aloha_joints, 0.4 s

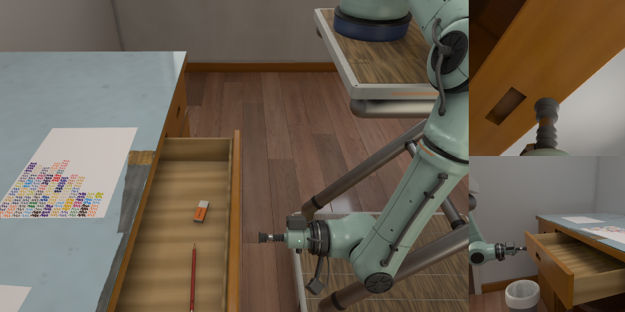R joints -95 98 -17 77 99 -74 27, 529 363 711, 100 0 0, 0 82 57, 40. Camera 561 835 1280, 2 -79 -61, -100 -2 -1
[-1.656, 1.706, -0.295, 1.338, 1.730, -1.298, 0.479, 1.00]

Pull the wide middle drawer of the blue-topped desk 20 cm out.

[-1.712, 1.691, -0.239, 1.353, 1.769, -1.358, 0.476, 1.00]
